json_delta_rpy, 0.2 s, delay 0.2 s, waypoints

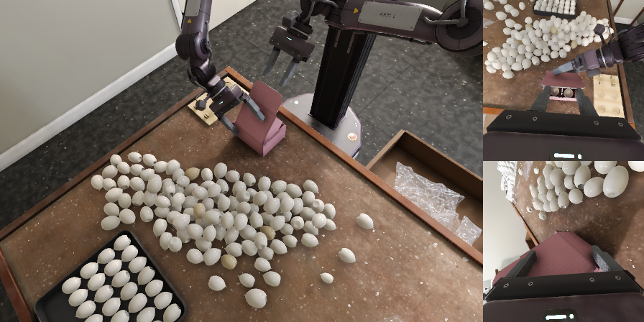R 517 2 856, -6 77 -64, 41 -56 -72, 110. L 404 17 979, 67 -3 -74, -4 -100 0, 50. Base. Camera 879 381 1590, -31 -37 -88, -67 74 -7

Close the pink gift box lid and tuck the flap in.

{"right": {"position": {"x": 0.0, "y": 0.3, "z": 0.0}, "rotation": {"roll": 0.0, "pitch": 0.1, "yaw": 0.0}}, "left": {"position": {"x": 7.7, "y": -1.8, "z": -4.2}, "rotation": {"roll": -0.1, "pitch": 3.1, "yaw": 0.0}}, "base": {"forward": -0.2, "left": 0.1, "turn_left": 0.0}}
